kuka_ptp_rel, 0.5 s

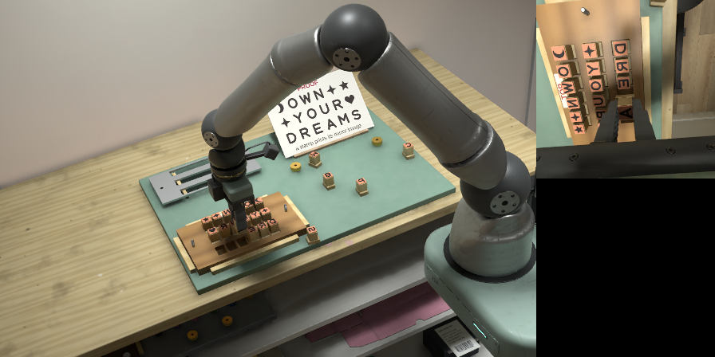R joints 19 31 -26 109 20 44 -56, 414 -313 94, 0 0 -100, 0 100 0, 17. Torso joints 513. Base. Camera 726 836 1107, -25 -75 -61, -91 40 -12

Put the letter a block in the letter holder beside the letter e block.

PTP_REL {A1 1.19, A2 2.38, A3 1.43, A4 0.35, A5 1.33, A6 -2.70, A7 -1.05}
GRIP(0.0)
